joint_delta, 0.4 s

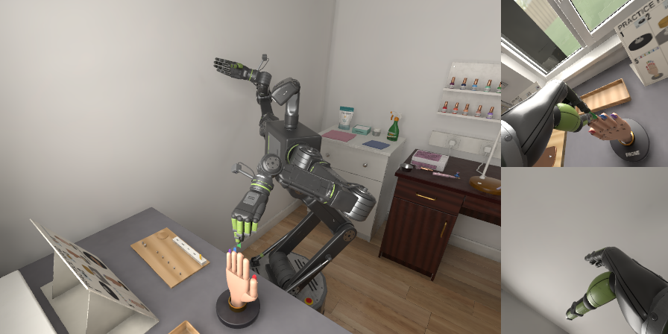R joints 29 112 51 137 -114 81 -19, 273 -278 673, 88 39 27, 37 -92 14, 96, tips 15 -12 123, 21 106 124, 4 106 125, -13 107 122, -28 104 102. L joints 111 97 -86 117 -124 89 -121, 391 543 276, 15 13 -98, -68 -70 -20, 0, tips 16 -40 124, 17 -52 126, 7 -45 63, -10 -43 56, -22 -42 51. Torso joints 357. Base. Camera 535 1161 789, -25 -87 -42, -96 27 1

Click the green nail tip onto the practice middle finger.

R499505501492502497497500 L503515499493500489481500t501491497i501510497m500500500r500500500l500500500 T496 B500500500
